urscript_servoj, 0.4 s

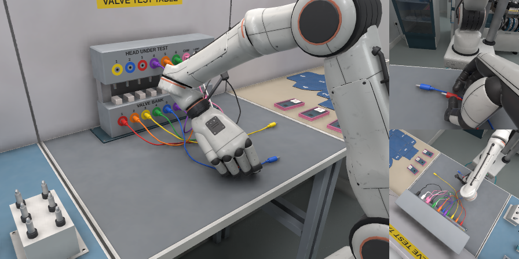R joints -13 23 100 -57 128 166, 440 -13 853, -6 -50 -86, -99 12 0, 3, tips 24 49 155, 25 84 157, 9 62 105, -14 57 94, -31 55 84. Torso joints 357. Base. Camera -83 460 1312, 77 -45 -45, -50 -87 1
servoj([-0.2189, 0.4017, 1.7392, -0.9896, 2.2408, 2.8899])
rq_move(250)
set_thumb([0.024, 0.049, 0.155])
set_index([0.025, 0.084, 0.157])
set_middle([0.009, 0.062, 0.105])
set_ring([-0.014, 0.057, 0.094])
set_little([-0.031, 0.055, 0.084])
set_torso([0.357])
set_base([0.000, 0.000, 0.0000])

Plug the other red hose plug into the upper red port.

servoj([-0.2185, 0.4133, 1.7446, -0.9732, 2.2150, 2.9089])
rq_move(252)
set_thumb([0.025, 0.047, 0.155])
set_index([0.026, 0.077, 0.157])
set_little([-0.030, 0.055, 0.084])
set_base([0.000, 0.000, -0.0001])
